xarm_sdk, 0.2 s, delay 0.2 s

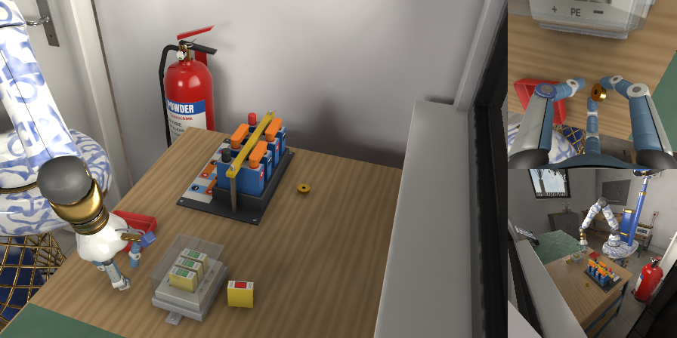R 411 -145 33, 8 18 -98, -40 -89 -20, 29, tips 0 -22 147, 20 11 147, -21 12 147. Base. Camera 825 -585 692, -26 75 -61, 94 33 0
arm.set_servo_cartesian([411.0, -145.5, 33.1, -168.6, 0.0, -24.1])
arm.set_gripper_position(176)
arm.move_thumb(0.0, -21.7, 146.8)
arm.move_index(19.7, 10.9, 146.8)
arm.move_middle(-20.7, 11.8, 147.0)
base.move(0.0, 0.0, 0.0)

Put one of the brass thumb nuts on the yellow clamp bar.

arm.set_servo_cartesian([410.0, -151.0, 35.2, -140.5, -0.5, -24.2])
arm.set_gripper_position(84)
arm.move_thumb(0.0, -21.9, 146.9)
arm.move_index(14.8, 9.9, 145.0)
arm.move_middle(-14.6, 9.8, 145.0)
base.move(0.0, 0.1, 0.0)
